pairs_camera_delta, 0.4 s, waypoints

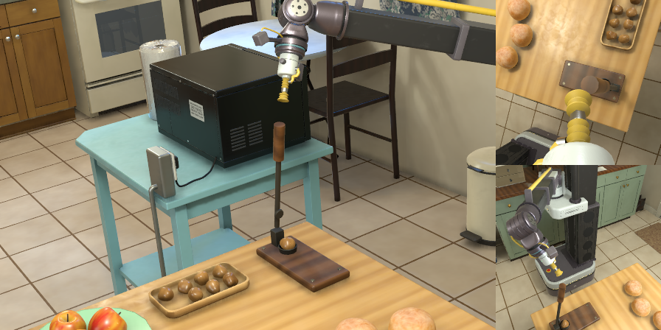R 73 -134 1716, -15 98 -16, -85 -4 53, 40. Camera 922, -9 -92 -39

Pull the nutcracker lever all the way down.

position x=-22 y=+54 z=+47
